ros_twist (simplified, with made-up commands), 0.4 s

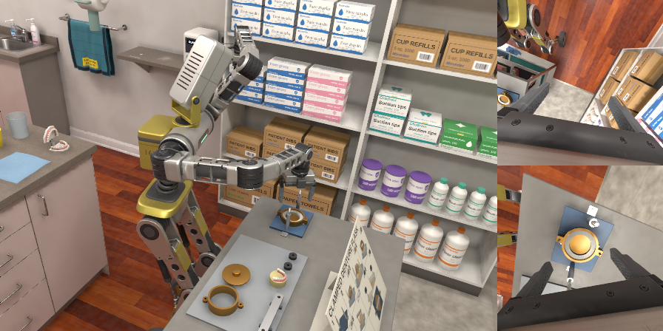R 490 3 116, 0 0 -100, 92 38 0, 108. L 131 465 401, 0 0 -100, 0 100 0, 110. Base. Camera 540 -1333 1052, -16 84 -52, 97 22 7

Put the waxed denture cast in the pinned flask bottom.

right_twist: {linear: {x: 0.000, y: -0.138, z: 0.065}, angular: {x: 0.00, y: -0.01, z: -0.02}}
right_gripper: {position: 0.080}
left_twist: {linear: {x: 0.000, y: 0.000, z: 0.000}, angular: {x: 0.00, y: 0.00, z: 0.00}}
left_gripper: {position: 0.110}
cmd_vel: {linear: {x: 0.000, y: 0.000}, angular: {z: 0.000}}
